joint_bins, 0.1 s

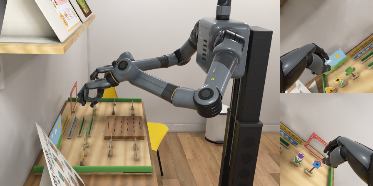R joints 12 49 -27 102 14 -37 42, 647 -287 164, 36 4 -93, 93 10 36, 18, tips 17 36 123, 26 71 125, 6 71 124, -12 30 98. L joints 22 50 -33 113 16 -59 51, 636 214 233, 28 -1 -96, -96 5 -28, 19, tips 17 -36 124, 26 -71 125, 6 -71 125, -12 -27 80. Torso joints 811. Base. Camera 486 1488 704, -4 -95 -31, -100 4 3

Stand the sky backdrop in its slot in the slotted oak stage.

128 125 128 123 125 135 126 48 128 128 128 128 128 128 128 128 128 128 128 127 136 124 123 109 129 143 125 50 128 128 128 128 128 128 128 128 128 128 128 127 128 128 128 128
